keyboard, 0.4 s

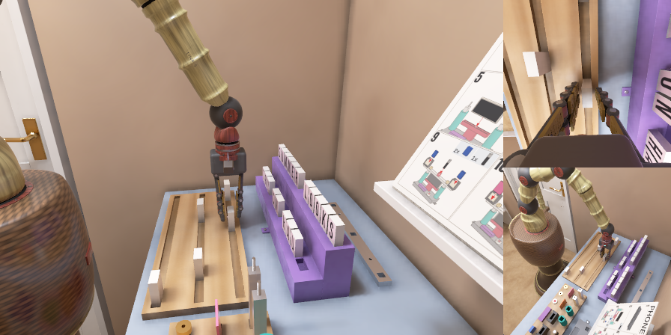R -68 438 757, -1 100 0, 99 1 13, 31. Base. Camera 1303, -1 38 93, 100 2 0

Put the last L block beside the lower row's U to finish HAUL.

> f2 s1 x19
